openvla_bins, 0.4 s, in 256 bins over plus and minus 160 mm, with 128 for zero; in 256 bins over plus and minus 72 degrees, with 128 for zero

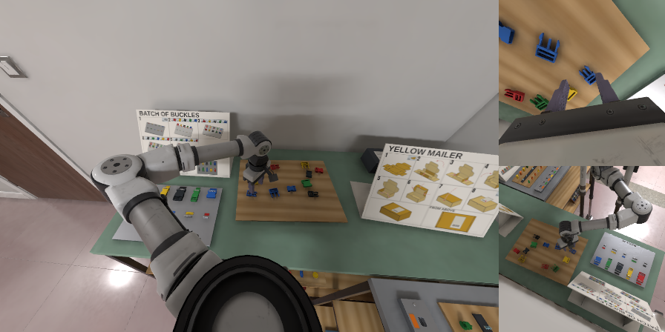R 28 83 695, -1 69 72, -64 55 -54, 50. Base. Camera 629, 0 -69 -73

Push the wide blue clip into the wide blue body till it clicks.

179 130 140 128 165 166 117 128 128 128
